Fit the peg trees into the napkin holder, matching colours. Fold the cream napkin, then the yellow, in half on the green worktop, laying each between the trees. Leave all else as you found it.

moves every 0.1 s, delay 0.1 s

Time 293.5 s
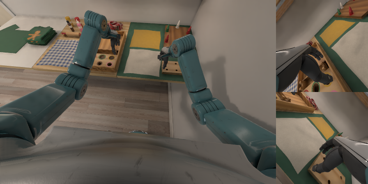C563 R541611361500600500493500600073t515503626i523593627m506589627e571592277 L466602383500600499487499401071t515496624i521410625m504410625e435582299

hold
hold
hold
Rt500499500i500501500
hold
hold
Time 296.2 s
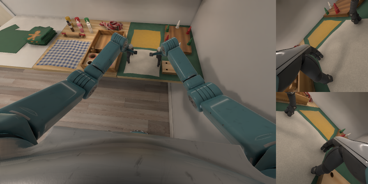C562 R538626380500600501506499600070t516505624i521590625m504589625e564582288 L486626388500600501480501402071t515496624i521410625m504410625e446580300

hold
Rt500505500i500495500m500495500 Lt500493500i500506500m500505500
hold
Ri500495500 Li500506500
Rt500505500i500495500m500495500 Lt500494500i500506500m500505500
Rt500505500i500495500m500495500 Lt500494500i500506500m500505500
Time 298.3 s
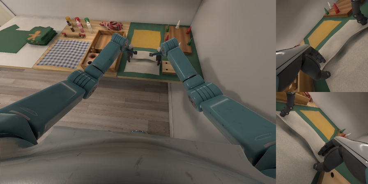C562 R538626381500600501506499600032t515518625i521560626m504568626e564582288 L486626388500600501480501402036t515483625i521438625m504425626e446580301

Rt500507500i500494500m500494500 Lt500493499i500504500m500506499
Rt500505500i500494500m500495500 Lt501493499i500504500m500506499
Rt500503499i500494499m500495500 Lt501493500i500505500m500506500
Ri500493499m500494500 Li500505500
Ri500494499m500495500 Lt500493500i500506500m500505500
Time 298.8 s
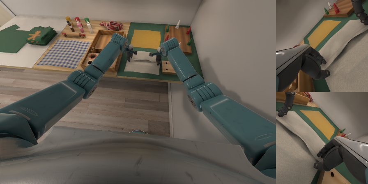C562 R538626380500600501506499600021t515519625i521552625m504559625e564582289 L486626388500600501480501402025t515479625i521444626m504434625e446580301

Rm500494500 Lt500492500i500506500m500505500
Rm500494500 Lt500496499i500506499m500505500
Rm500494500 Li500505499m500505500
Rm500494499 Lm500505500
R501503499t500506500i500499500m500498499 Li500502499m500505499
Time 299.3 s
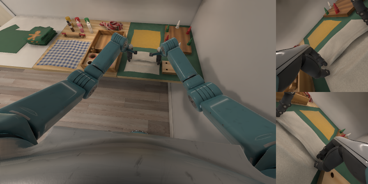C562 R538626381500600501506499600012t515522624i521546624m504552626e564582288 L486626388500600500480500402017t515478625i521452625m504441626e446580301

Rt501513498i499495498m501497498 Lm500506500
Rt501519496i498491496m501495497
Rt501519495i498491496m500494497 Lm500505500
Rt501516496m500495498 Lm500506500
Lt500496500m500501500
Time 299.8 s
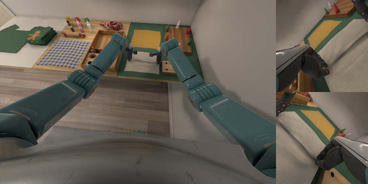C562 R538626380500600501506499600000t515529624i518544623m504545623e564582288 L486626389500600501480501402007t515475624i520458623m504448626e446580301

Lt501490498i500501500m500503498
Rm500497499 Lt501483496i499504498m500505497
Rt502516495 Lt500497501i501495502m500503500
Lt500497502m500504501
Lt500497501m500499500
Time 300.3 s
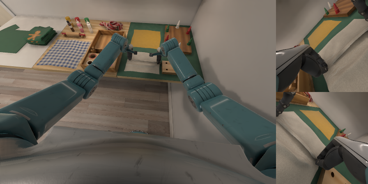C562 R538626380500600501506499600000t515530624i518544623m504544623e564582288 L486626388500600501480501402000t515466624i521455624m504451625e446580301

Lt500494500
Lt500492500
hold
Lt501493498i499503499m500502500
Lt501486495i499508497m500505499
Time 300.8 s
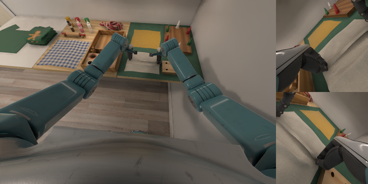C562 R538626380500600501506499600000t515530624i518544623m504544623e564582288 L486626388500600501480501402000t515463626i521453625m504450625e446580301

Lt502480492i498512495m500507497
Lt502480492
hold
hold
Li500511495
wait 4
R501501501t502514497i502493497m501498500 L499502500t504485495i501510496m501504499
R501500501t501512497i502494498m501499500 L499501500t504487496i501508497m501503499
R501498500t501510498i501495498m500499500 L499500500t504489497
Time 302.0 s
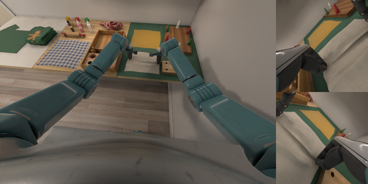C562 R538626380500600501506499600000t515530624i521544623m505544624e564582288 L486626388500600501480501402000t513459624i522454624m504452625e446580301

R500496500i500496499 L500497500t503490497i499506498m500502499
R500492500t500509498 L500493500t503491497
R499488500t500508498m500499500 L500487500
R499485500i499497499 L500485500i499505498
R500484500 L500484500t503491497
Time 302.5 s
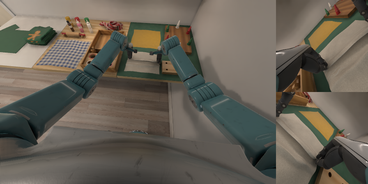C563 R538622380500600501506499600000t516530624i522544624m504544624e565581289 L486622388500600501480501402000t513460624i522454624m504453625e445580301

R500484501 L500484500
R500485501t500507498 L500485500t502492497i498504498
R499490500 L500490500t502496499i499498500m500498500
R500496499 L500496501
R500499500 L499499500t502496499
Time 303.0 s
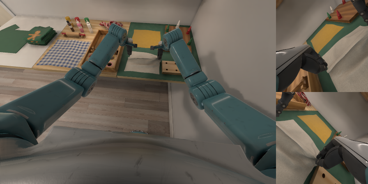C563 R538615380500600501506499600000t515531624i521545624m504544625e565580290 L486615388500600501480501402000t513461625i521453624m504451625e445578302

Rm500500499 L500500500
Lt502496499i500498501
hold
L500500500
Lt502496499
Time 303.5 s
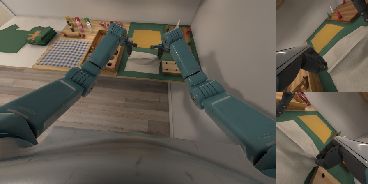C563 R538615380500600501506499600000t515531624i521545624m504545624e565580290 L486615388500600501480501402000t513460624i521451625m504450625e445578302

Li500501499
hold
hold
Lt501501500i500496501m500496501
Lt501513501i501485502m500489501
Lt501522501i500476501m500478501
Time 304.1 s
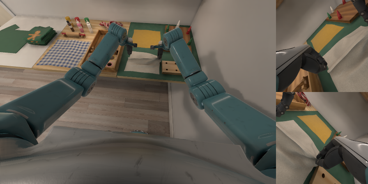C563 R538615380500600501506499600000t515531624i521545624m504545624e565580290 L486615388500600501480501402002t514463625i521445626m504446626e445578302

Lt501520500i500480500m501483500
Li499487499m501485499
hold
hold
hold
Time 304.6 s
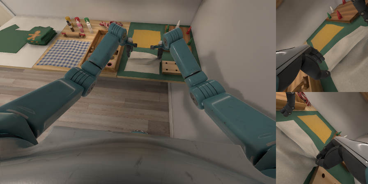C563 R538615380500600501506499600000t515531624i521545624m504545624e565580290 L486615388500600501480501402044t515482625i521424626m505424625e445578302

hold
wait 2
R500505499 L501505499
R500509499 L501509499
R501511499 L501510499
R500508499 L501508499
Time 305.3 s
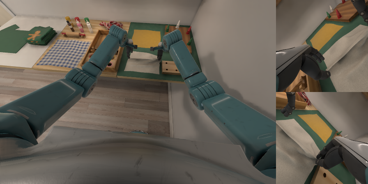C563 R538619380500600501506499600000t515531624i521545624m504545624e565581289 L487618388500600501480501402044t515483625i521424626m505424625e445579301

R500505499 L501506499
R500502500
R500501500
hold
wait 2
R500506500 L500510500
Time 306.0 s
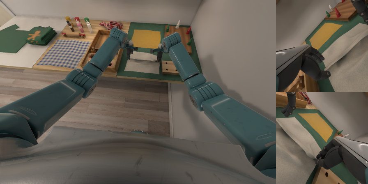C563 R538619380500600501506499600000t515531624i521545624m504545624e565581288 L487619388500600501480501402044t515483625i521424626m505424625e445580301

R500512500 L500518500
R500515500 L501519499
R500512500 L501513500
R500507500
L499503500
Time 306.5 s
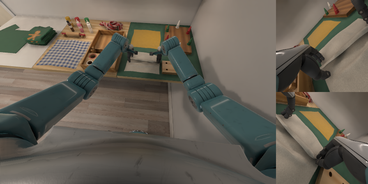C562 R538625380500600501506499600000t515531624i521545624m504544623e564582288 L487626388500600501480501402045t515483625i521424626m505424625e447581300

hold
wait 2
Lt500494500i500506500m500505500
hold
Li500506500
Lt500499499i500507499m500504500
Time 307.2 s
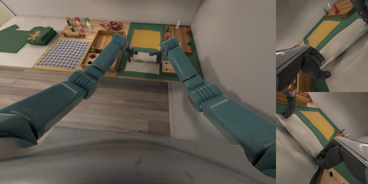C562 R538625380500600501506499600000t515531624i521545624m504544623e564582288 L487626388501600501480501402039t515482625i521428626m505428625e447581300

Li500507499m500504500
Lt500499500i500506500m500504501
Lt500499500i500505500m500504500
Li500505500m500505500
Li500507500m499506500
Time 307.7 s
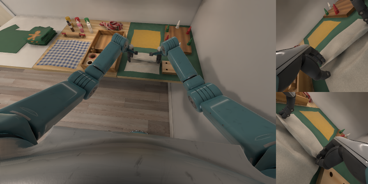C562 R538625380500600501506499600000t515531624i521545624m504544623e564582288 L487626388501600501480501402034t515483624i521434626m505434625e447581300

L499503499i500505499m499505500
Li500502499m500505500
Lm500506500
Lm500506499
Lm500506500
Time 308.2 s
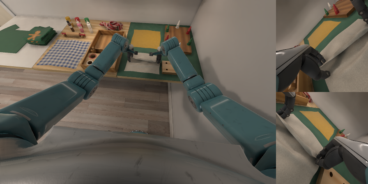C562 R538625380500600501506499600000t515531624i521545624m504544623e564582288 L487626388501600501480501402027t515481624i521436625m504443625e446581300

Lt501492499i500505499m500502499
Lt501486498i500509498m500503498
Lt501481496i500512496m501505497
Lt501483496
Lt501489497i499506498m500504499
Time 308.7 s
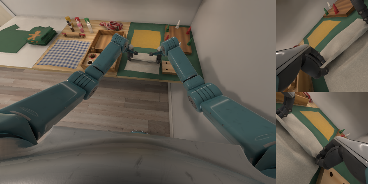C562 R538625380500600501506499600000t515531624i521545624m504544623e564582288 L487627387500600501480501402000t516463621i521448622m505448623e446581300

Lm500503500
Lt500495500i500504500m500503500
Lt500494499i500505499m500504499
Lt501493499i500506499m500505499
Lt501492498i500508498m500506499
Lt500491498
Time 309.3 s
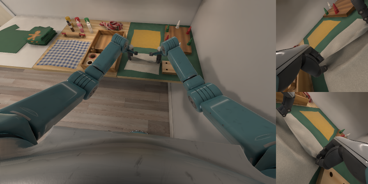C562 R538625380500600501506499600000t515531624i521545624m504544623e564582288 L487626388500600501480501402000t516464622i521449624m504452624e446581300

Lt500489497i499508497m500505498
Li499509497m501505498
L500501500t500491498i499507498
R501501500 L500500500t500492498m500504499
R501499500 L500499500t500493498i499505498
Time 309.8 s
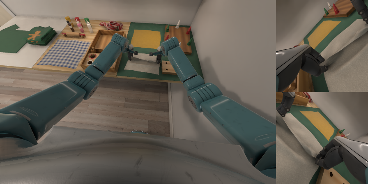C562 R538624380500600501506499600000t515531624i521545624m504544623e564582288 L487626388500600501480501402000t516465624i521450624m504454625e446581300

R501498500 L500498500
R500495500 L500494500t499494498i499505499
R500490500 L500490500m501502499
R500486500 L500486501
R500484500 L500485501t499494499i500505498
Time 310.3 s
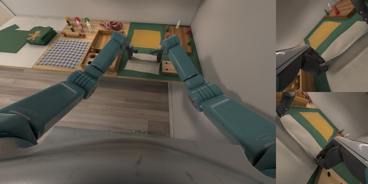C563 R538621380500600501506499600000t515531624i521545624m504545624e565582288 L487622387500600501480501402000t516465623i520450625m504455624e446580300

R500484500 L500484500t499494499
R500484500 L500485499
R500487500 L500487500
R500493500 L500493500
R500498500 L500497500
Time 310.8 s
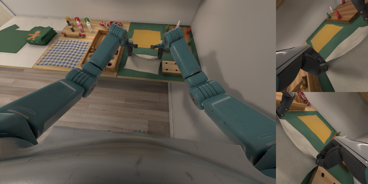C563 R538614380500600501506499600000t515531624i521545624m504545624e565580290 L487615387500600501480501402000t516464624i521450625m504454625e445579301

hold
hold
hold
R501485509 L501484509
R502469517 L502467518
R502461521 L503459522
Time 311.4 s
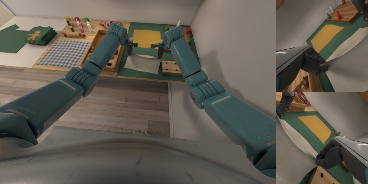C563 R538609382500600501506499600000t515531624i521545624m504545624e564575293 L487610390500600501480501402000t516464624i521450625m504454625e447573305

R503466520499501500500 L503463520
R501480513 L502478512499500500500
R500497503500500500500 L500496503
R499512491 L498511491
R498519482e511525487 L497519481
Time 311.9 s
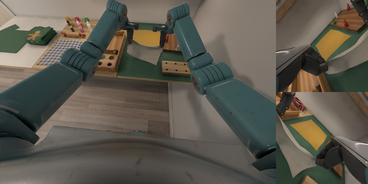C563 R539599388500600500506500600000t515531624i521545624m504545624e563568297 L488599396500600500480500402000t517464624i521450625m504454625e450566308

R496523475 L496523475
R495523472 L496523473e482531483
R496523472 L495523473e482528482
R496523473e513523481 L495523472500500500500e479524483
R496523473e516519482 L496523472e477520484
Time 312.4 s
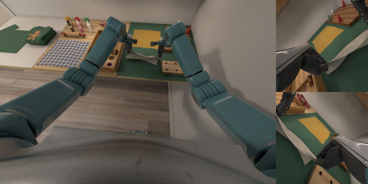C563 R537611375500600501507499600000t515531624i521545624m504545624e569583287 L486611382500600500480500402000t517464624i521450625m504454625e440582299

R496523473e513518481 L496523473
R496520475e508516482 L496520476
R496516479e506513485 L497516479
R497513483e509508489 L497513482
R497511485e512504492 L497511484
